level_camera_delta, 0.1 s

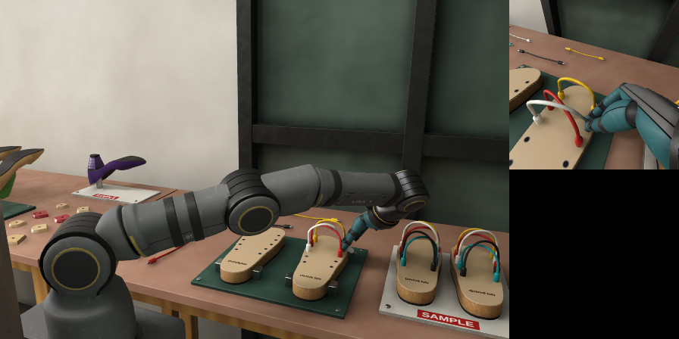R 198 398 852, -60 80 7, 34 18 92, 0, tips 8 35 105, 15 43 106, 5 38 53. Base. Camera 454, 0 26 97, 100 1 0

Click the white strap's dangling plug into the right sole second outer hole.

R499496500500500500501t508528487i505474486m500500500 B500500500
